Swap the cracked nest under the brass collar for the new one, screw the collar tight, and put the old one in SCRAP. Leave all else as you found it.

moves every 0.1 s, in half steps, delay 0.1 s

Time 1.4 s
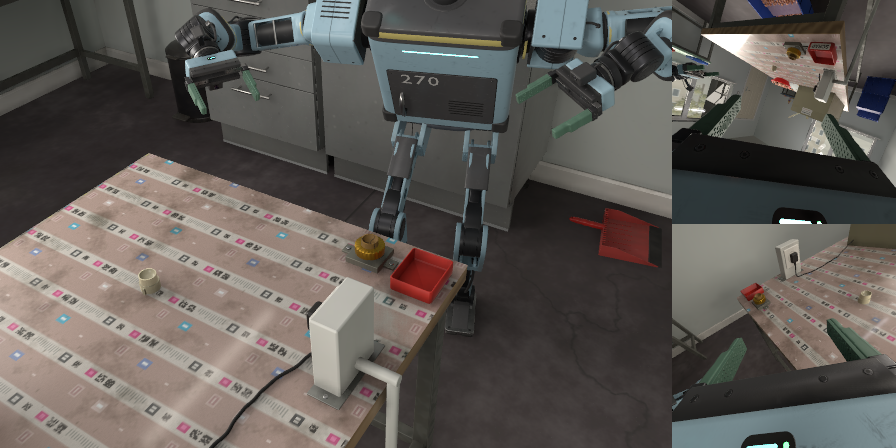C538 R437658558542539418411500454110e430666672 L587648516412539472535513407110e699628575

hold
B505499500
B517496500
B532492500
B545488500
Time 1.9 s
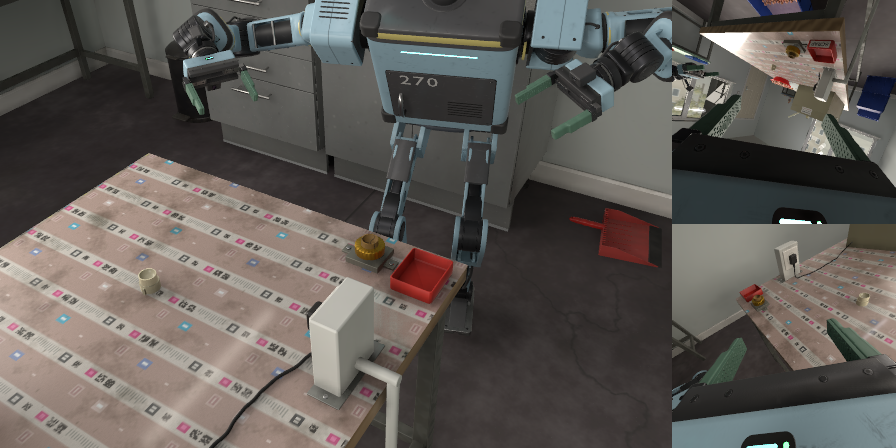C538 R434657553542539418411499454110e426666666 L584647511412538472535513407110e696628569

B551486500
B550487500
B541490500
B528493500
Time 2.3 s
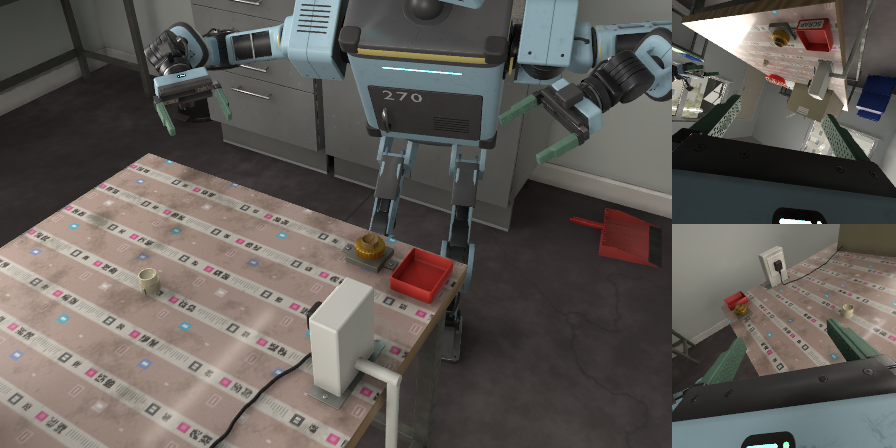C538 R422658533542539418411500454110e415666648 L572648491412539472535513407110e685628551

hold
hold
hold
hold
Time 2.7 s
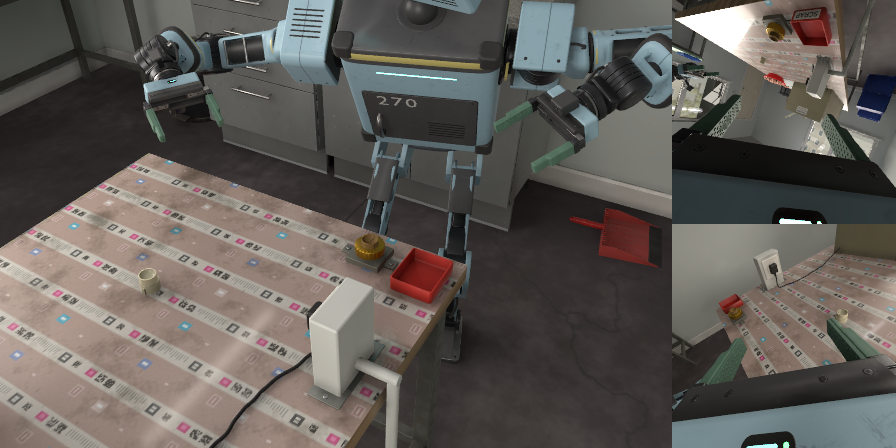C538 R421657531542539418411499454110e414666646 L571647490412538472535513407110e683628548

hold
hold
hold
hold
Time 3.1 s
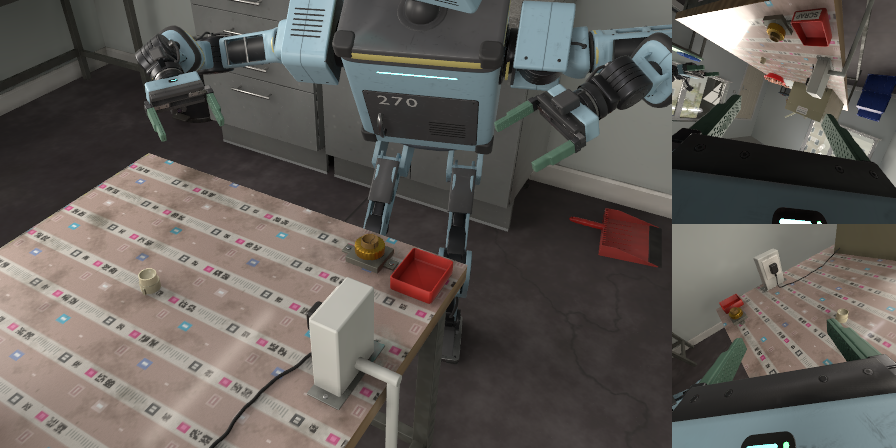C538 R421658531542539418411500454110e414666646 L571648489412539472535513407110e683628548

hold
R495508477506508501500 L487508499488508491480
R490518455512514499500 L475514498477516479500
R486524440515518501500 L470518495469520474500e481606420
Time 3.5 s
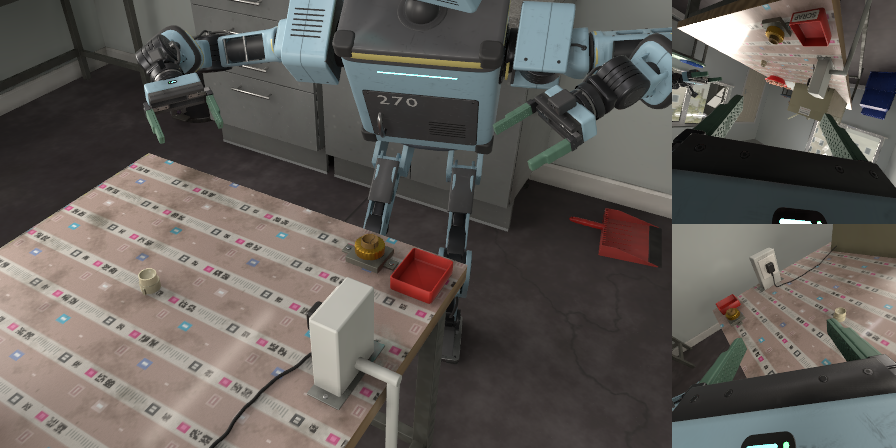C538 R420659527538542418409502459110e411662643 L568649490413543474530503405091e682633543

R485526436515522501500 L469520491467520473500e465618412
R484526432516526500500 L465520492462522470500e448598407
R478532415521532501500 L454526494454532461500e429582395
R472538398523538501500 L446534496448542454500e411562391
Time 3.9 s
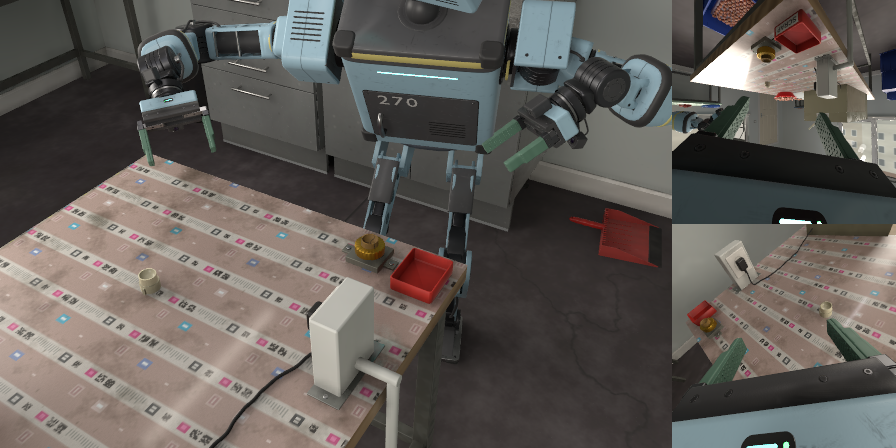C538 R416665511522553418403505477110e404649632 L560654488420555476509470405090e672655523

R472542389523542501500 L440536498447550451500e401540394
R470542390521542503500 L442536497450552452500
R471540392519544504500 L444534497452554454500
R471538394517544504500e510442356 L444536497456558453500
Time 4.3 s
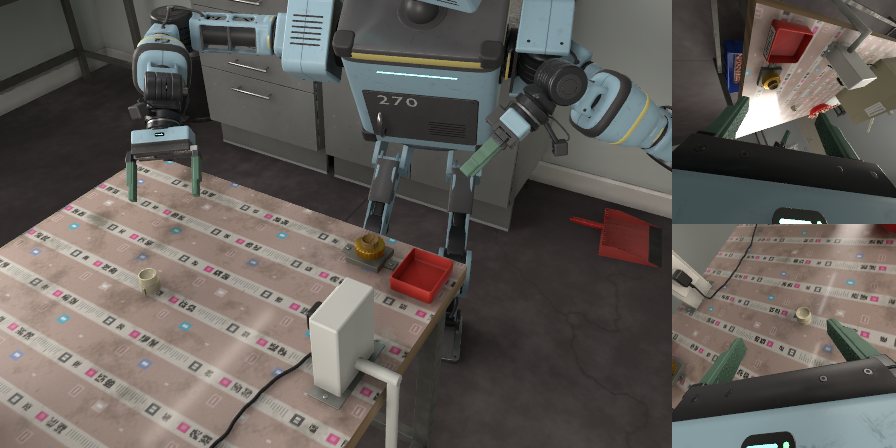C538 R410674488498566425400505508110e399632605 L548662488434572480460443429090e651661503

R473536402515542503500 L441534495459564454500
R476532413511538504500 L443534495463566457500
R482522432509530504500 L444532499468568458500e418468457
R489516451507522503500 L444532499470570460500e413464463
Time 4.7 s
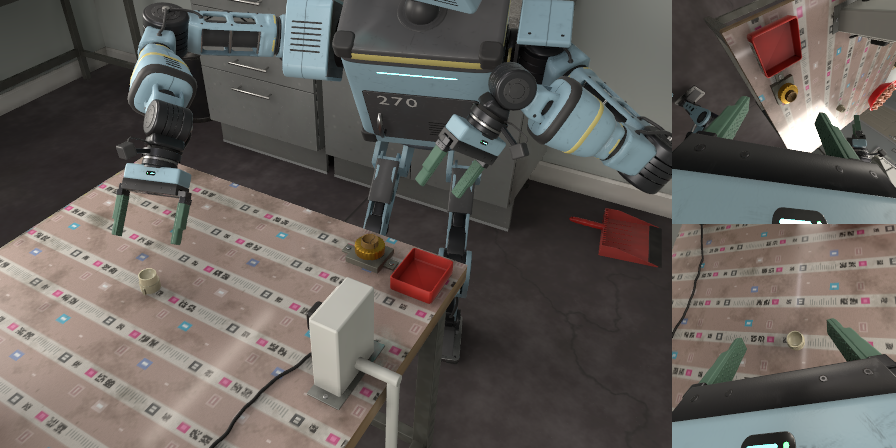C538 R405681469477572435406501534110e404625580 L535669487451586486417449476090e631657492

R492508475502514501500 L444532497473572461500e411470469
R494504493 L444532497477574462500
L444530497481576463500
L444532497486578464500
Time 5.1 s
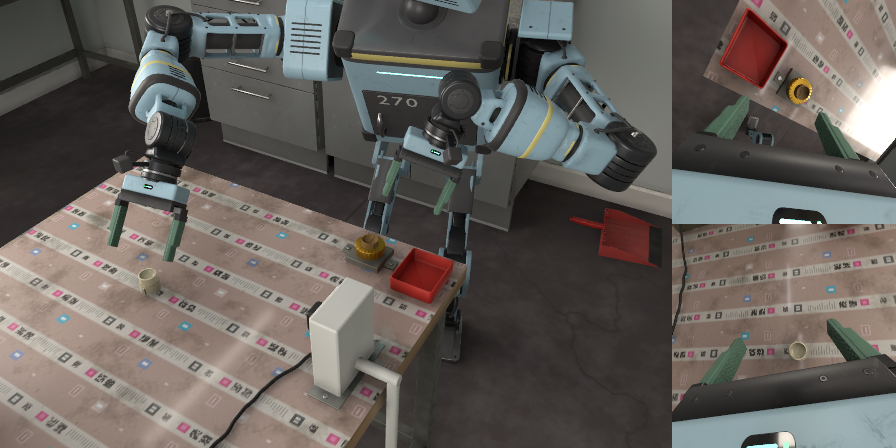C538 R403682466473573437408500540110e406624575 L523676487471595492409475533090e611651486

L444532497490580467500
L444530497495580468500
L448528498497576470500
L456526498500566475500e428468508
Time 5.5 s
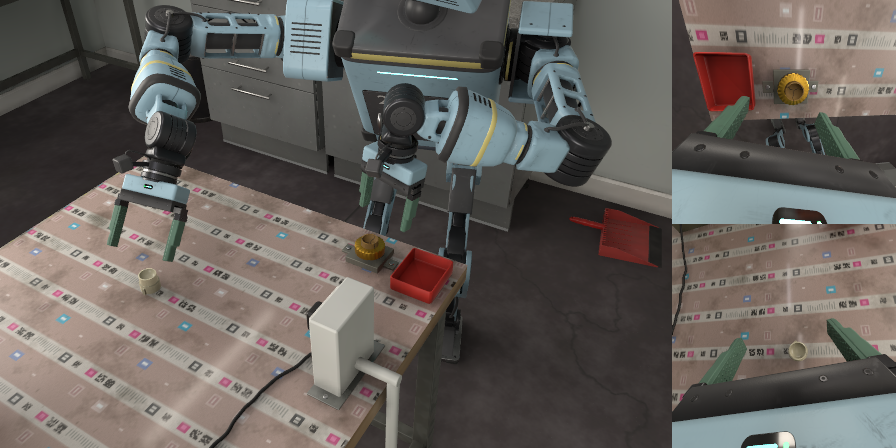C538 R404682466473573437408500540110e406624575 L511683486492600498439496579090e591647487

L469532497502546483500e448476508
L481532496500528492500
R502500500 L492522500499514496500
hold
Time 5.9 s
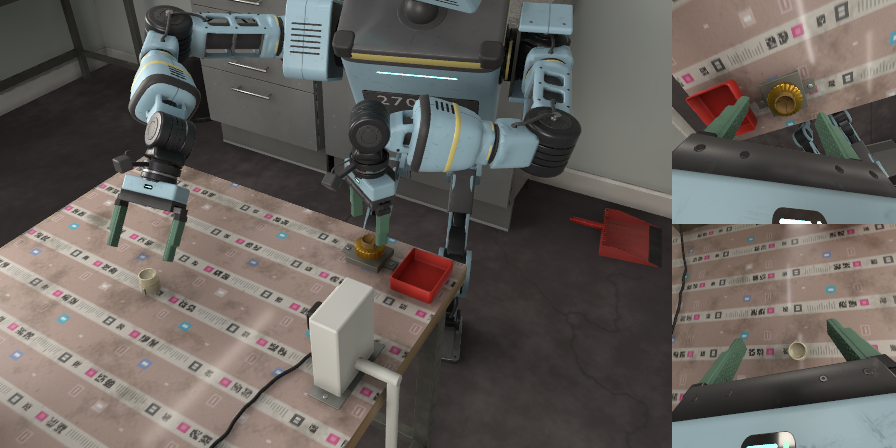C538 R404683466473573437408500540110e406624575 L507689486500600500461500592090e583645488

hold
hold
L502518500500498500490
L502536501502500500500
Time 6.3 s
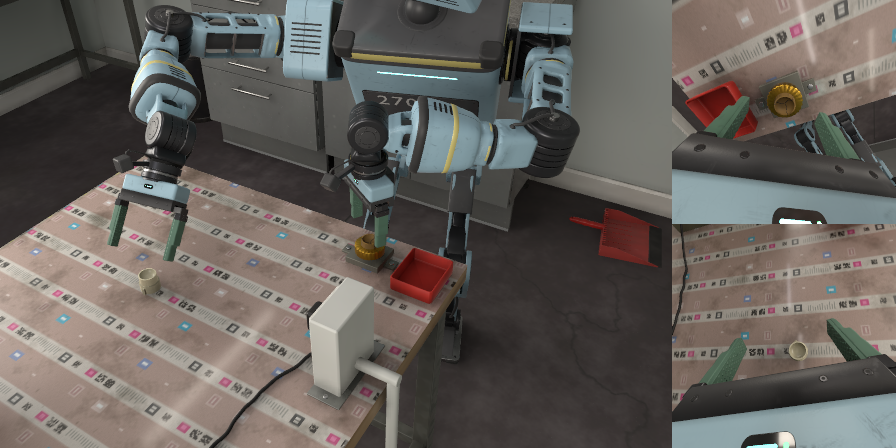C538 R404682466473573437408500540110e406624575 L507690486500600500460500592085e583645488

L503548503
L501548504
L500544502
L500538500
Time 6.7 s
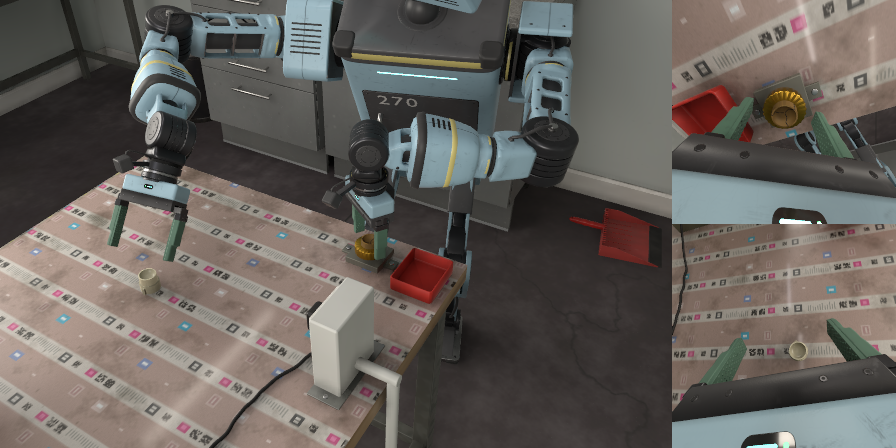C538 R404682466473573437408500540110e406624575 L507700486501600501461500592080e584651488

L500522500
L500508500
hold
hold
L500500500500500500465
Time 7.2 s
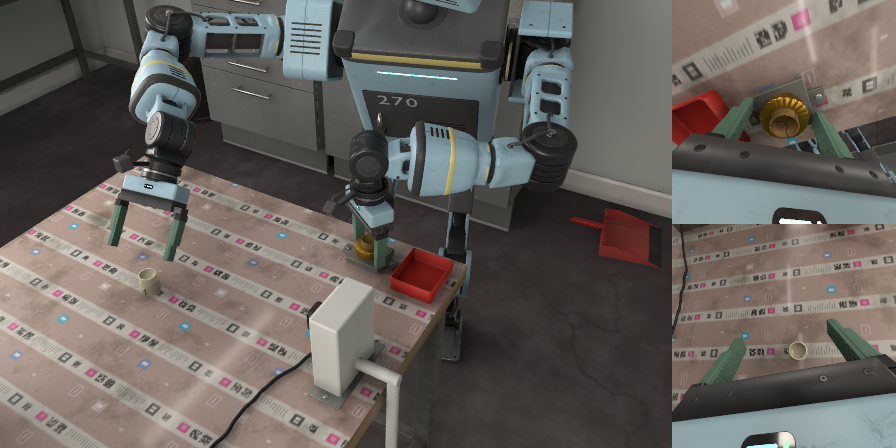C538 R404682466473573437408500540110e406624575 L507703486501600501461500592080e584652488

hold
hold
hold
hold
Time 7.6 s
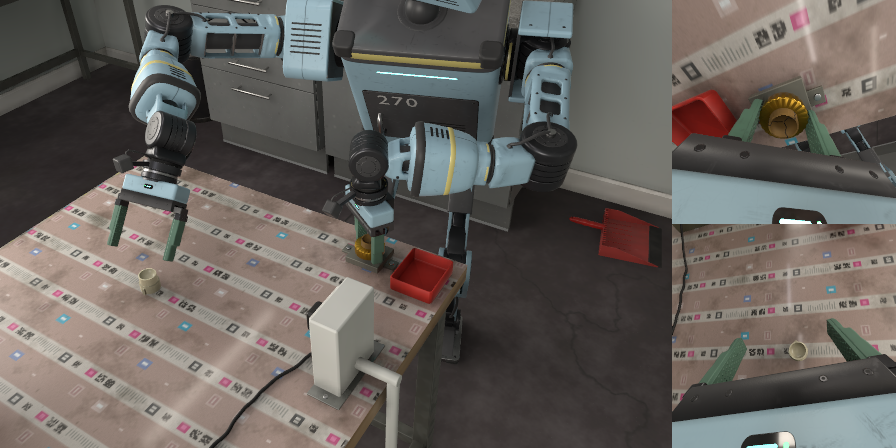C538 R404682466473573437408500540110e406624575 L507703486501600501461500592057e584652488

hold
L501500498500494500500
L501500498500484500500
L501500498500470500500
L501500498500456500500
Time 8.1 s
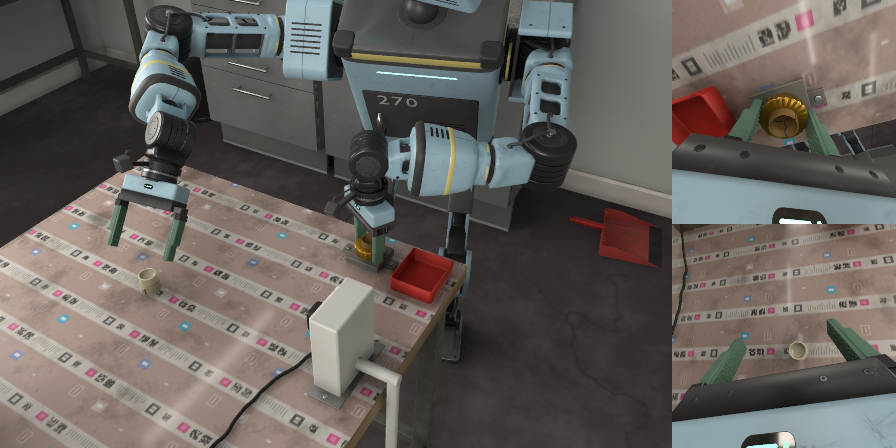C538 R404682466473573437408500540110e406624575 L507703486501600501451500587057e584653488

L502500500500436500500
L502500500500412500500
L502500500500396500500
L500500500500392500500
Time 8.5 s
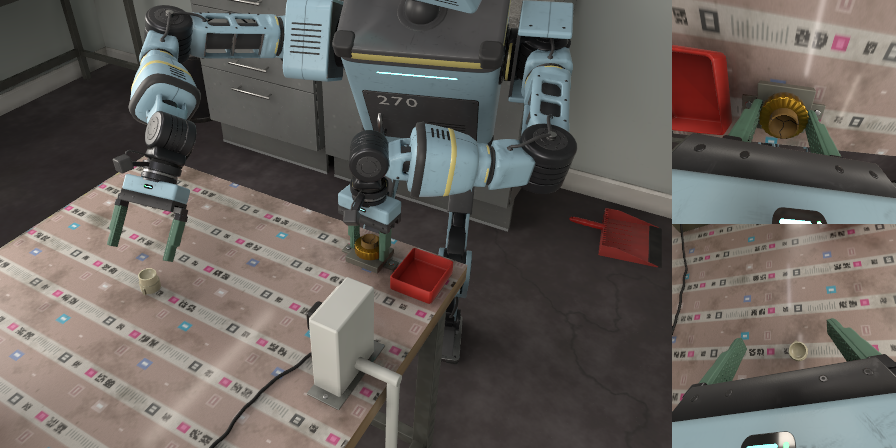C538 R404682466473573437408500540110e406624575 L507703486500600501410500544057e584654489

L500500500500394500500
L500500500500392500500
L500500500500392500500
L498500500500392500500
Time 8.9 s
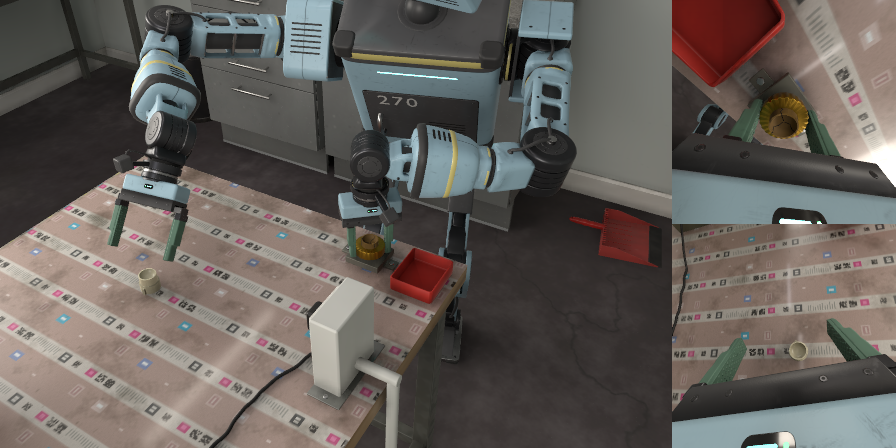C538 R404682466473573437408500540110e406624575 L508703486500600501405501467057e584656489

L498500500500392500500
L498500500500392500500
L498500500500394500500
L498500499500394500500
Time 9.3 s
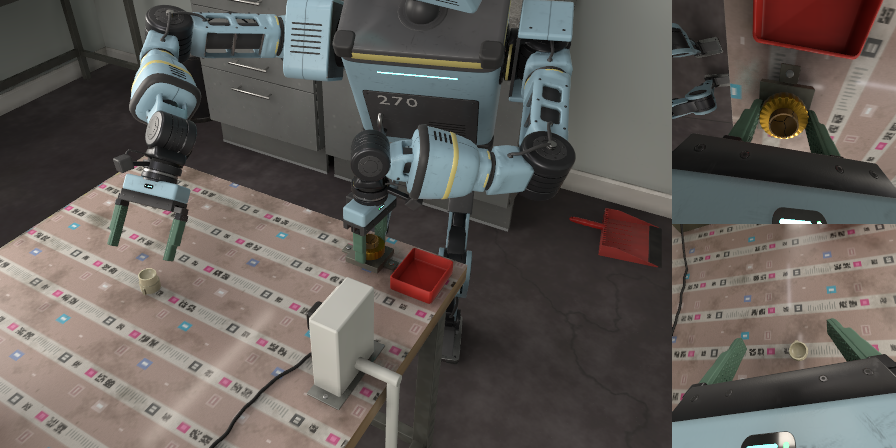C538 R404682466473573437408500540110e406624575 L508703486501600501457501410057e584659490

L496500499500392500500
L496500499500392500500e500492498
L496500499500394500500
L495500497500392500500
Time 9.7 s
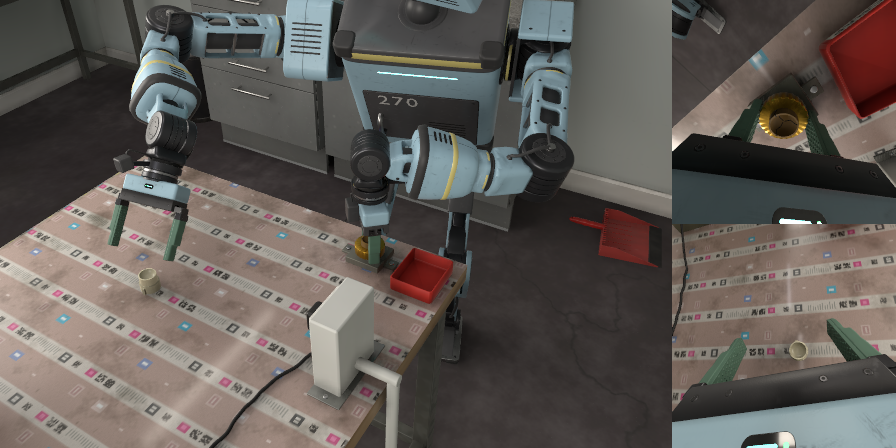C538 R404682466473573437408500540110e406624575 L508703487501600501533501406057e583659490

L495500497500392502500
L497500497499392502500e501492498
L497500497498392500500
L497500497500392500500
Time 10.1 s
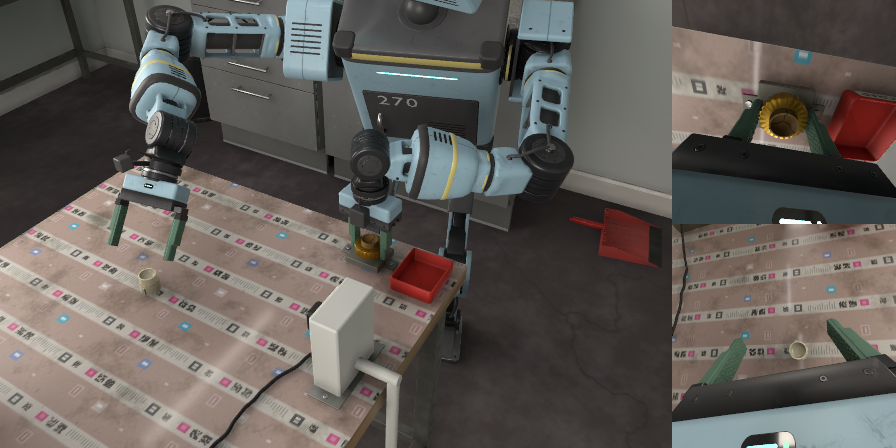C538 R404682466473573437408500540110e406624575 L508703487501600501591500458057e584659490

L497500497500392500500
L499500496500392500500e501490498
L499500496500392500500
L499500496500392500500e502496500
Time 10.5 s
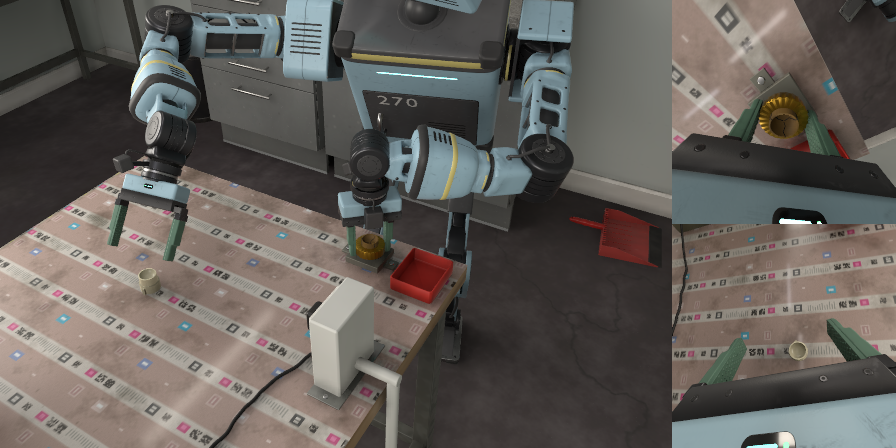C538 R404682466473573437408500540110e406624575 L507703487500600501594499535057e583659490

L499500496500392500500
L501500496500394500500
L501500498500416498500
L501500498500456498500
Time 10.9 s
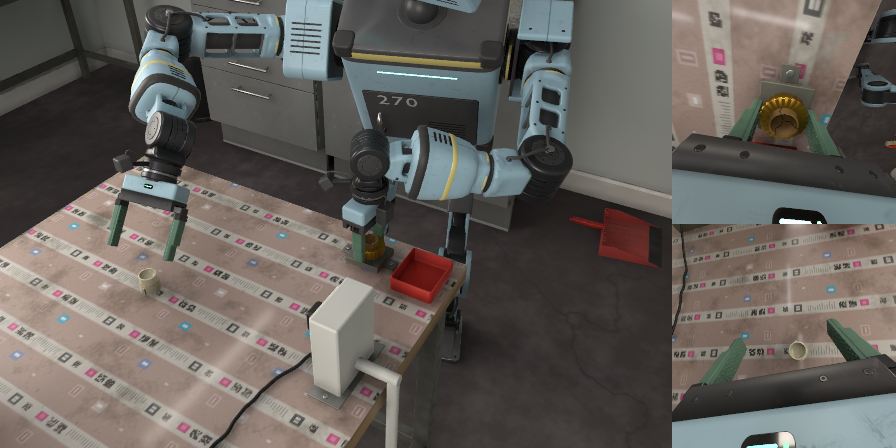C538 R404682466473573437408500540110e406624575 L507703487500600501547499588057e583661490

hold
hold
L501500498500500500510
hold
